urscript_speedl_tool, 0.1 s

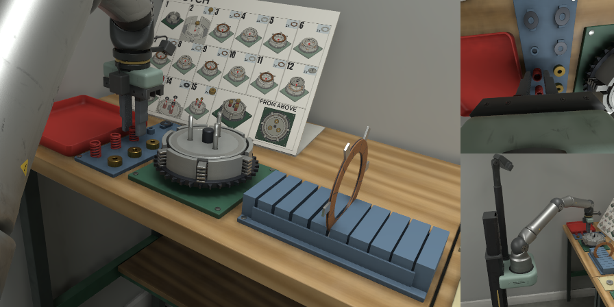R -163 343 817, 0 100 0, 83 0 -56, 26. Camera 372, 3 43 90, 100 -7 0

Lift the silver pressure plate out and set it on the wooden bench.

speedl(in_tool([0.001, 0.000, -0.102, 0.00, 0.00, 0.00]), a=5)
rq_move(177)
